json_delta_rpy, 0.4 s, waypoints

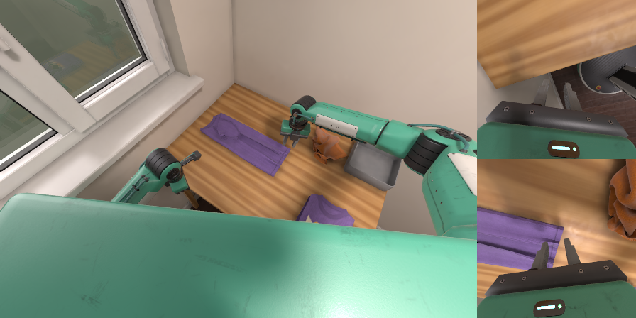R 623 -172 70, -5 1 -100, -8 -100 -1, 32. L 373 242 104, 14 1 -99, -84 -53 -12, 32. Base. Head 6 60. Camera 121 7 765, 50 5 -87, 10 -99 0

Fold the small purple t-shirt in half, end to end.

{"right": {"position": {"x": 12.1, "y": 6.7, "z": -25.7}, "rotation": {"roll": -0.6, "pitch": 0.2, "yaw": -22.8}}, "left": {"position": {"x": -0.1, "y": -0.2, "z": 0.1}}}
